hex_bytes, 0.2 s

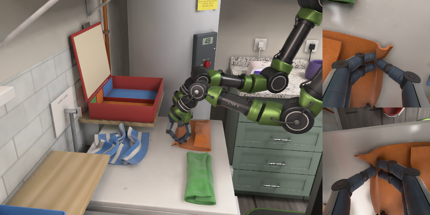R 100 612 1160, 0 100 0, 99 1 -13, 0, tips 0 -8 141, 12 9 144, -12 9 144. L 78 612 1001, 0 100 0, -99 0 13, 0, tips 0 7 141, 12 -10 143, -12 -8 144. Base. Camera 628, 0 42 91, 100 -1 0

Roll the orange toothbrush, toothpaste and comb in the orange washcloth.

808816805800800800FFF8008117F38007EA7F68007F17F68047F4807800800800FFF8007F27F880081780480080D803800800800
